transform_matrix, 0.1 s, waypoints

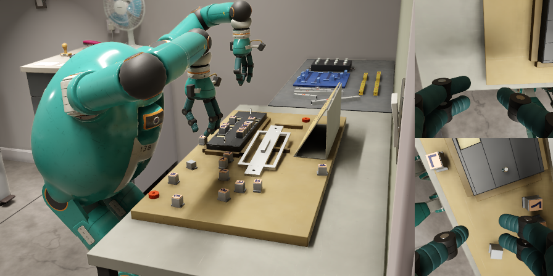R 350 -89 110, -1 2 -100, 96 -29 -1, 31, tips 0 -25 145, 12 24 147, -12 23 147. L 339 348 138, 1 -1 -100, -10 -99 0, 27, tips 0 22 145, 12 -22 146, -12 -22 146. Base. Camera 806 -1202 539, -34 87 -36, 94 35 -6
right matrix: 0.292 0.956 -0.009 0.350 0.956 -0.292 0.017 -0.089 0.014 -0.014 -1.000 0.110; gripper: 0.031; thumb: 0.000 -0.025 0.145; index: 0.012 0.024 0.147; middle: -0.012 0.023 0.147
left matrix: 0.995 -0.102 0.010 0.339 -0.102 -0.995 -0.006 0.348 0.011 0.004 -1.000 0.138; gripper: 0.027; thumb: 0.000 0.022 0.145; index: 0.012 -0.022 0.146; middle: -0.012 -0.022 0.146
base: 0.000 0.000 0.000

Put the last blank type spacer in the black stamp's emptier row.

right matrix: 0.350 0.937 -0.009 0.341 0.937 -0.350 0.014 -0.156 0.010 -0.014 -1.000 0.092
left matrix: 0.994 -0.109 0.011 0.339 -0.109 -0.994 0.002 0.348 0.010 -0.003 -1.000 0.138
base: 0.000 -0.001 0.000
